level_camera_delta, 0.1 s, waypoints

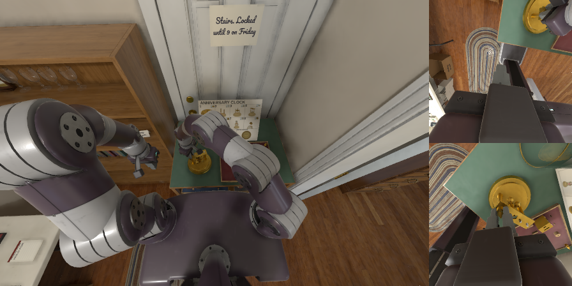R -151 750 394, 0 100 0, 42 0 91, 14. L -271 577 252, 0 100 1, 100 0 3, 0. Base. Camera 902, -1 84 54, 100 1 0

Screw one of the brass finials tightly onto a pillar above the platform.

R501501500500576500494 L500500500500498500501 B500500500
